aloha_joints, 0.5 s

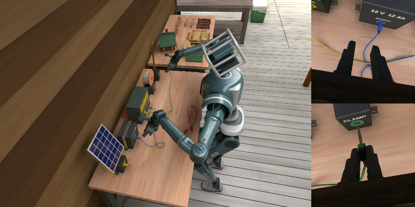R joints 87 82 -95 107 -109 53 32, 501 -420 97, 54 1 -84, 1 -100 -1, 12. L joints 71 81 -62 121 -107 76 40, 465 365 184, 52 1 -85, 0 -100 -1, 27. Torso joints 386. Base. Camera 76 1190 1298, 24 -68 -69, -96 -25 -9
[1.248, 1.418, -1.078, 2.104, -1.874, 1.324, 0.692, 0.24, 1.511, 1.429, -1.661, 1.874, -1.904, 0.927, 0.550, 0.11, 0.386, 0.000, 0.000, 0.000]

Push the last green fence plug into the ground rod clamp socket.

[1.247, 1.418, -1.078, 2.103, -1.873, 1.323, 0.691, 0.24, 1.468, 1.390, -1.678, 1.837, -1.941, 0.876, 0.577, 0.00, 0.386, 0.000, 0.000, 0.000]
